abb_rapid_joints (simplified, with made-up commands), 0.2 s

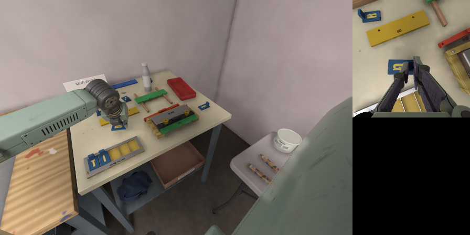R joints -44 107 86 117 95 67 -48, 737 -171 72, 42 -21 -88, -49 -87 -2, 9. Torso joints 618. Camera 221 -54 516, 58 -48 -66, -64 -77 0
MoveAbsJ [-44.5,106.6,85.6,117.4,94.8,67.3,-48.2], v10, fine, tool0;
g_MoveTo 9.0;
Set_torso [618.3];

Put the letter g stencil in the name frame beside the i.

MoveAbsJ [-43.4,109.1,86.2,118.4,95.9,70.3,-60.0], v50, fine, tool0;
g_MoveTo 0.0;
